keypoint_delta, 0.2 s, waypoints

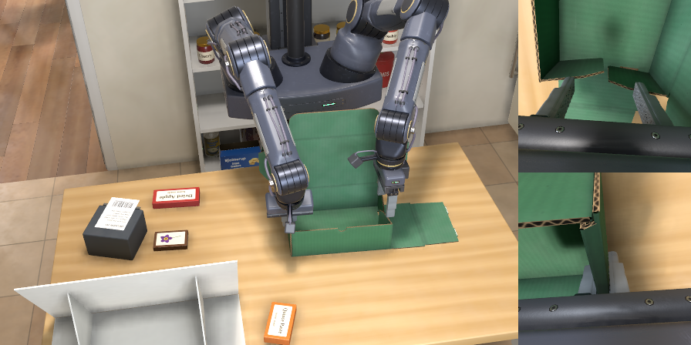R 14 1184 1282, -2 93 37, -100 0 -6, 9. L 254 1129 1280, -1 100 1, -11 -1 99, 72. Base. Camera 1218, -3 62 78, 100 5 0

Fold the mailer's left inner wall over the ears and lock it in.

R500510499497500501506500501 L500512499502499511503503502 B500500500
